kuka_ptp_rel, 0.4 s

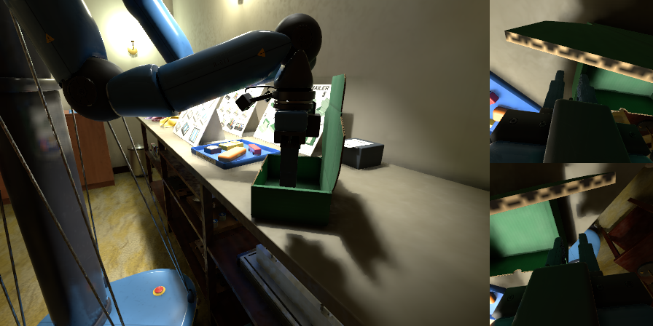R joints -3 15 94 0 -109 15, 523 -191 109, 0 0 -100, -20 -98 0, 24. L joints -15 28 75 0 -102 4, 582 80 106, 0 0 -100, -20 -98 1, 24. Torso joints 738. Base. Camera 457 -604 272, -3 95 -32, 100 3 0

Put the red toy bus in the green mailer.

R: PTP_REL {A1 0.13, A2 0.26, A3 -0.33, A4 -0.01, A5 0.00, A6 -0.13}
L: PTP_REL {A1 0.17, A2 0.27, A3 -0.40, A4 0.03, A5 0.06, A6 -0.17}
